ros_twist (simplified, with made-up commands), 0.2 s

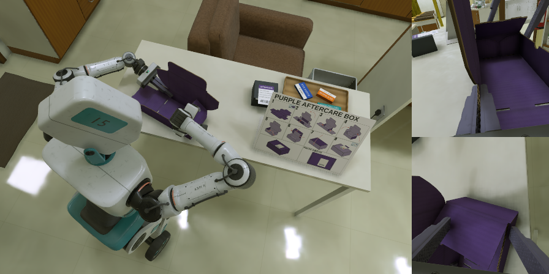R 447 -93 94, 46 15 -88, -88 -6 -47, 110. L 535 100 40, 6 -93 -37, -100 -7 0, 3. Base. Camera -35 -457 1165, 38 22 -90, 59 -81 5

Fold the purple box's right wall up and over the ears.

right_twist: {linear: {x: 0.020, y: 0.083, z: -0.067}, angular: {x: -0.29, y: 0.52, z: -0.14}}
right_gripper: {position: 0.109}
left_twist: {linear: {x: -0.001, y: 0.003, z: 0.002}, angular: {x: 0.00, y: 0.00, z: 0.00}}
left_gripper: {position: 0.000}
cmd_vel: {linear: {x: 0.000, y: 0.000}, angular: {z: 0.00}}
